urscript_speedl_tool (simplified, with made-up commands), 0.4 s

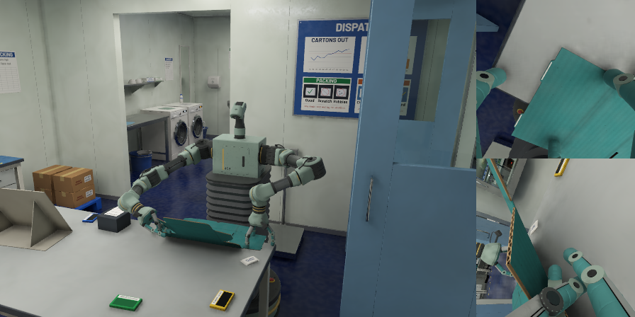R -314 719 1426, 81 37 -46, -32 93 18, 31, tips 0 34 130, 13 12 155, -17 9 156. L 103 803 1496, -1 100 1, -71 0 -70, 123, tips 0 68 147, 61 -35 147, -60 -37 147. Base. Camera 1619, 0 26 97, 100 -1 0

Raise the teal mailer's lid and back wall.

right: speedl(in_tool([-0.044, -0.139, -0.031, -0.05, -0.34, -0.14]), a=5)
right: rq_move(200)
right: set_thumb([0.000, 0.000, 0.000])
right: set_index([0.000, 0.000, 0.000])
right: set_middle([0.002, -0.002, 0.000])
left: speedl(in_tool([0.000, 0.000, 0.000, 0.00, 0.00, 0.00]), a=5)
left: rq_move(28)
left: set_thumb([0.000, 0.003, 0.000])
left: set_index([0.000, 0.000, 0.000])
left: set_middle([-0.002, 0.003, -0.001])
set_base([0.000, 0.000, 0.000])
